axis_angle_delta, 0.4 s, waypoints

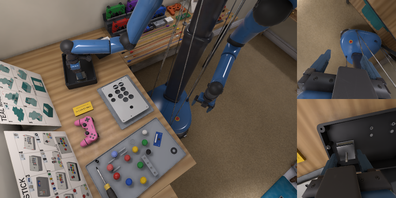R 375 -573 849, 0 -1 -100, -70 -72 0, 62. L 180 216 792, 0 0 -100, 0 -100 0, 94. Base. Camera 785 50 1734, -46 -15 -88, -45 89 8

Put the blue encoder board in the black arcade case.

right position: 0.0 0.0 4.1; rotation: 0.80 0.60 -0.05 0.1
left position: 0.0 0.0 0.0
base: 0.0 0.0 0.0
